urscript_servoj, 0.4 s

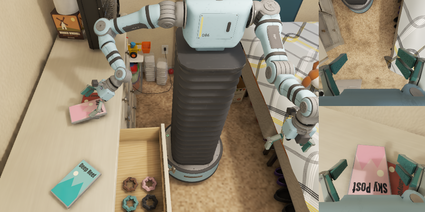R joints -34 74 119 6 -87 -72, 277 -587 251, 25 -78 -57, -92 -37 10, 120. L joints 67 0 46 0 -113 0, 552 212 315, 0 0 -100, 0 100 0, 120. Torso joints 484. Camera 1007 -251 1087, -65 0 -76, 1 100 -1
servoj([-0.5856, 1.2919, 2.0730, 0.1073, -1.5156, -1.2567]) # right
rq_move(0) # right
servoj([1.1686, -0.0002, 0.7993, -0.0001, -1.9680, 0.0006]) # left
rq_move(0) # left
set_torso([0.484])

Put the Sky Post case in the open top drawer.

servoj([-0.4738, 1.0783, 2.0078, -0.0225, -1.5077, -1.4423]) # right
